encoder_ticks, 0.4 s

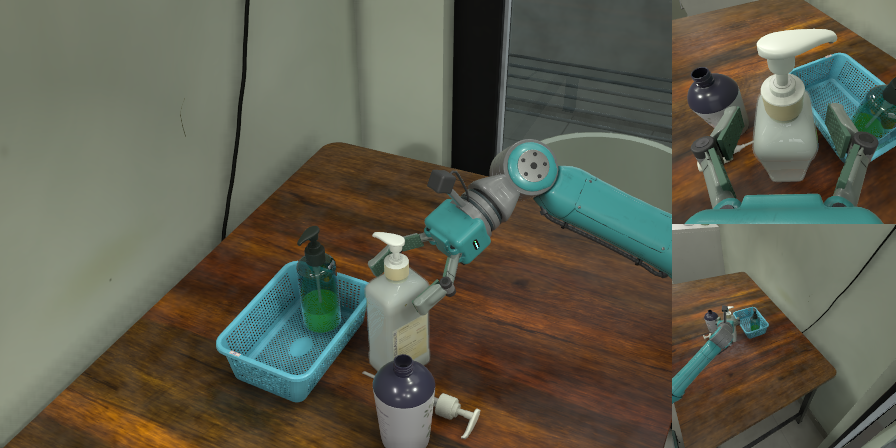R joints -16 15 102 48 -67 134, 901 340 891, 41 83 -38, 90 -44 0, 82. Camera 539 1030 1576, 44 -67 -60, -86 -50 -7
1864,2217,3206,2597,1284,3569,82

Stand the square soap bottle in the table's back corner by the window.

1861,2209,3174,2608,1314,3538,82
